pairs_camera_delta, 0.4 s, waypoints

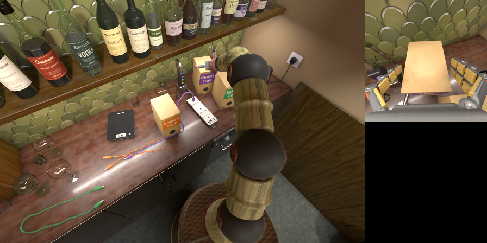R 155 -373 1118, -17 -27 95, 97 -19 12, 132. Base. Camera 921, 0 -56 -83

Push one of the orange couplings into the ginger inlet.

position x=+7 y=+8 z=-51 rotation rx=+5.9 ry=-1.3 rz=-0.8 grip=-40 | base forward=+0 left=+0 turn_left=+0.0
